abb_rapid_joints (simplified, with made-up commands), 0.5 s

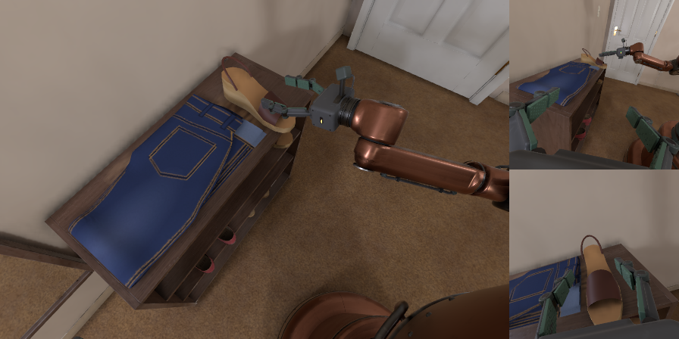R joints -3 40 -5 126 -7 -39 -133, 635 -416 729, 95 -4 -31, -5 -100 0, 92. L joints 6 49 7 123 113 -62 115, 522 203 733, 25 -93 -27, -97 -22 -11, 138. Torso joints 193. Camera 403 17 1232, 27 -37 -89, -81 -59 0
T_ROB_R: MoveAbsJ [-2.6,40.4,-4.7,126.4,-7.5,-39.4,-132.9], v10, fine, tool0;
T_ROB_R: g_MoveTo 92.1;
T_ROB_L: MoveAbsJ [5.6,48.9,7.1,123.0,112.7,-62.0,114.7], v10, fine, tool0;
T_ROB_L: g_MoveTo 138.0;
Set_torso [193.1];

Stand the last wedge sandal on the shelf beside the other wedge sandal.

T_ROB_R: MoveAbsJ [-0.7,40.0,-5.4,124.2,-7.7,-38.9,-132.9], v20, fine, tool0;
